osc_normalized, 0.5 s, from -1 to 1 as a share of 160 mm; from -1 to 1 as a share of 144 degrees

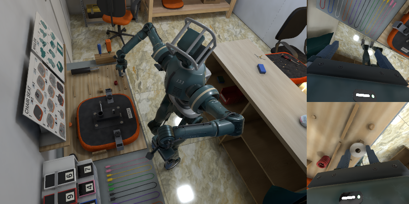R 219 -560 42, 0 0 -100, -87 -50 0, 47. L 449 366 385, 0 0 -100, 0 -100 0, 110. Base. Camera 732 640 1277, -37 -50 -78, -85 52 7

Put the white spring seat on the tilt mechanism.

[0.203, 0.314, 0.253, 0.000, 0.000, 0.000, 0.33, 0.000, 0.000, 0.000, 0.000, 0.000, 0.000, -1.00, 0.000, 0.000, 0.000]
